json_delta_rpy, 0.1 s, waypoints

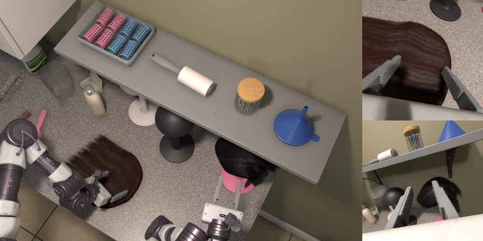R 580 -258 415, 97 25 3, 25 -97 0, 45. L 459 148 37, 65 -17 -74, -25 -97 0, 104. Camera 242 -297 1473, 37 22 -90, 50 -87 -1

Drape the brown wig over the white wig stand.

{"right": {"position": {"x": 0.2, "y": -0.9, "z": -0.3}, "rotation": {"roll": 0.1, "pitch": 0.0, "yaw": 0.0}}, "left": {"position": {"x": -0.2, "y": -0.3, "z": -10.8}, "rotation": {"roll": -0.1, "pitch": -0.3, "yaw": -0.6}}}
